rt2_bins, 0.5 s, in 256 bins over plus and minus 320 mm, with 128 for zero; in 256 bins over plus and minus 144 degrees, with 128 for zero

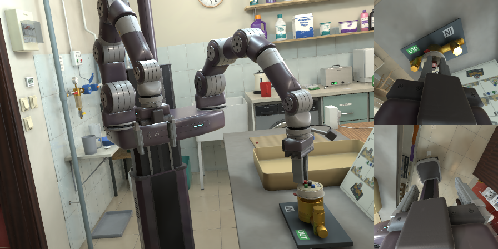R 311 -161 1133, 0 0 -100, 0 -100 0, 94. L 540 186 1004, 0 0 -100, -39 92 0, 20. Base. Camera 1275 -517 1394, -88 42 -20, 45 89 -11

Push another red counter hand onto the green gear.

0 128 128 128 128 128 128 0 100 155 134 128 128 138 201 128 128 128
